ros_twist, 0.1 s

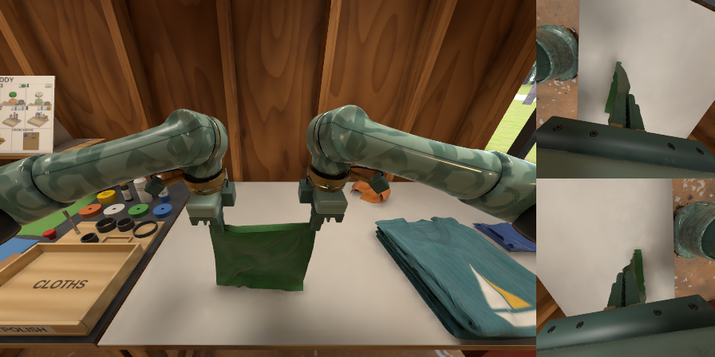R 504 -103 1043, 18 1 -98, -98 1 -18, 3. L 501 107 1038, 17 0 -98, 98 0 17, 3. Base. Head 0 29. Camera 187 0 1328, 88 0 -48, 0 -100 0

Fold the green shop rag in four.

right_twist: {linear: {x: 0.085, y: -0.001, z: -0.078}, angular: {x: 0.00, y: 0.00, z: 0.00}}
right_gripper: {position: 0.000}
left_twist: {linear: {x: 0.088, y: -0.002, z: -0.078}, angular: {x: 0.00, y: 0.00, z: 0.00}}
left_gripper: {position: 0.006}
cmd_vel: {linear: {x: 0.000, y: 0.000}, angular: {z: 0.00}}
head: {pan: 0.00, tilt: 0.00}
